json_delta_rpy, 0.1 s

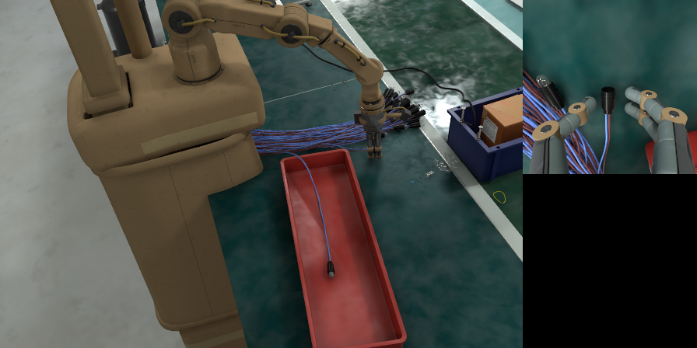R 441 -134 14, 5 -7 -100, -39 -92 5, 30, tips 0 -22 121, 10 23 123, -10 23 123. Camera 16 -1102 970, 9 72 -69, 96 -25 -13

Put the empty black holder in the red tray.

{"arm": {"grip": 0.12, "thumb": {"thumb_x": 0.0, "thumb_y": 5.7, "thumb_z": -2.1}, "index": {"index_x": 0.0, "index_y": -4.4, "index_z": -1.1}, "middle": {"middle_x": 0.0, "middle_y": -4.4, "middle_z": -1.1}}}
